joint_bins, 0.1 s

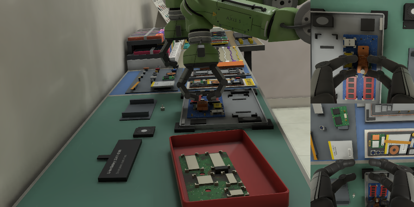R joints -7 -16 64 63 122 145 -51, 481 -153 75, 0 0 -100, -100 1 0, 28, tips 19 -22 131, 18 22 131, -18 22 131, -18 -22 130. L joints -30 -16 55 67 104 148 -36, 421 76 29, 0 28 -96, 100 -1 0, 19, tips 18 17 131, 18 -17 131, -18 -20 131, -18 19 131. Torso joints 708. Base. Camera 419 1044 324, 12 -95 -29, -99 -10 -8

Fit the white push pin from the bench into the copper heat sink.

128 128 128 128 128 128 128 55 128 128 128 128 128 128 128 128 128 128 128 128 128 125 136 125 123 133 123 38 128 128 128 128 128 128 128 129 127 128 127 128 128 128 128 128
